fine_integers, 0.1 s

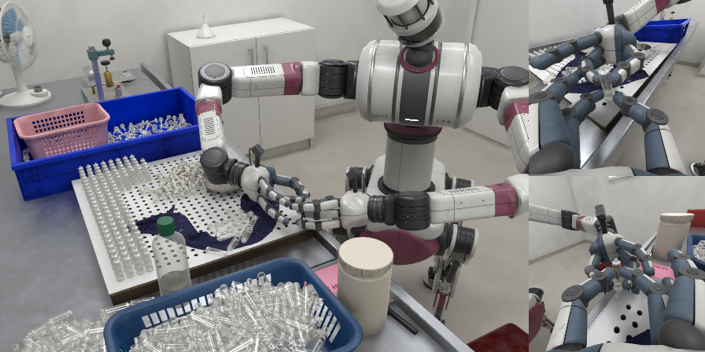R 677 -215 101, 22 97 -10, 98 -22 3, 5, tips 0 -12 144, 23 78 145, 0 11 146, -23 78 145. L 669 -197 71, -12 -98 -19, -98 15 -16, 12, tips 0 3 141, 23 -62 147, 0 -26 148, -23 -40 147. Camera 1611 30 676, -83 -29 -48, -31 95 -4
67716,-21478,10124,-14385,-11874,-13376,458,0,-1164,14425,2303,7780,14471,0,1064,14566,-2303,7812,14516,66912,-19667,7056,11487,-15301,11445,1158,0,334,14107,2303,-6209,14678,0,-2595,14800,-2303,-4037,14695

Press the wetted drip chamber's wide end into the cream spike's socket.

67814,-21457,10021,-14419,-11875,-13351,0,0,1138,13154,2303,7786,14465,0,-2325,12438,-2303,7802,14524,66947,-19671,6998,11497,-15297,11431,0,0,100,13955,2303,-6207,14689,0,-1992,14665,-2303,-4068,14697
